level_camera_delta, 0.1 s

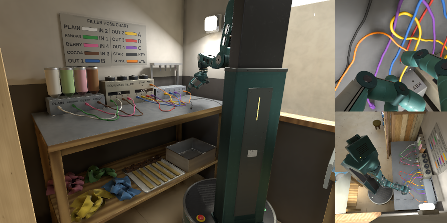R 168 200 1371, -58 81 3, -81 -58 4, 35, tips 0 29 107, 21 12 153, -21 12 152. Base. Camera 298, 0 25 97, 100 -1 0

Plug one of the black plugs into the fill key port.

R467502458500462499499i500500500m500500500 B500500500
